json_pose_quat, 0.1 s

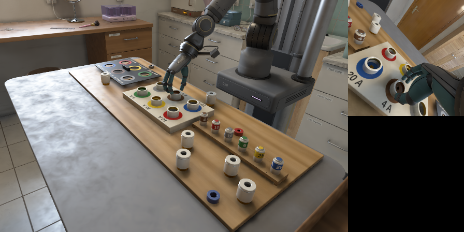R 470 -15 66, 0 0 -100, 100 -4 0, 34, tips 13 16 104, 20 62 105, 5 63 105. Base. Camera 948 553 408, -55 -66 -52, -78 62 4
{"arm": {"position": [0.470, -0.015, 0.066], "rotation": [0.001, 0.721, 0.693, 0.002], "gripper": 0.034, "thumb": [0.013, 0.016, 0.104], "index": [0.020, 0.062, 0.105], "middle": [0.005, 0.063, 0.105]}, "base": [0.000, 0.000, 0.000]}

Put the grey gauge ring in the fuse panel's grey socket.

{"arm": {"position": [0.468, -0.022, 0.074], "rotation": [0.002, 0.730, 0.684, 0.002], "gripper": 0.035, "index": [0.020, 0.063, 0.105]}}
